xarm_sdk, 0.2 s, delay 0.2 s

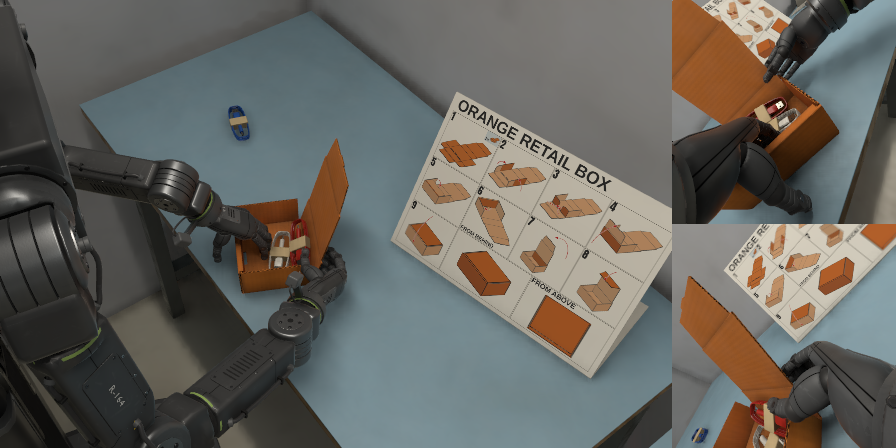R 461 11 867, 9 99 -14, 96 -12 -25, 22, tips 12 22 104, 17 56 106, 3 56 105, -11 57 102, -23 58 92. L 349 99 816, -3 1 -100, -96 28 3, 69, tips 13 1 105, 17 -81 105, 3 -79 105, -11 -81 102, -23 -81 90. Base. Camera 161 -747 1878, 27 60 -75, 91 -41 0
right.set_servo_cartesian([460.5, 11.0, 867.0, -119.1, -73.3, 23.1])
right.set_gripper_position(227)
right.move_thumb(12.3, 21.9, 104.4)
right.move_index(17.5, 55.9, 105.6)
right.move_middle(3.0, 56.1, 105.4)
right.move_ring(-10.6, 56.9, 102.1)
right.move_little(-23.1, 58.3, 91.8)
left.set_servo_cartesian([349.3, 99.3, 816.3, 178.1, 0.0, -106.0])
left.set_gripper_position(724)
left.move_thumb(13.0, 1.4, 104.5)
left.move_index(17.3, -80.6, 104.8)
left.move_middle(3.1, -79.3, 105.2)
left.move_ring(-10.8, -80.6, 101.6)
left.move_little(-23.4, -80.7, 89.5)
base.move(0.0, 0.0, 0.0)

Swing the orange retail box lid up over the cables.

right.set_servo_cartesian([439.2, 13.4, 863.8, -139.1, -78.7, 46.0])
right.set_gripper_position(205)
right.move_thumb(12.0, 21.7, 104.3)
right.move_index(17.4, 52.2, 103.7)
right.move_middle(3.3, 56.5, 105.4)
right.move_little(-23.0, 58.7, 91.8)
left.set_servo_cartesian([347.9, 100.6, 811.2, 177.0, -0.1, -106.0])
left.set_gripper_position(729)
left.move_thumb(13.0, 1.2, 104.6)
left.move_index(17.2, -80.4, 104.9)
left.move_middle(2.8, -80.9, 106.9)
left.move_ring(-10.8, -80.8, 101.6)
left.move_little(-23.2, -80.5, 89.2)
base.move(0.0, 0.1, 0.0)
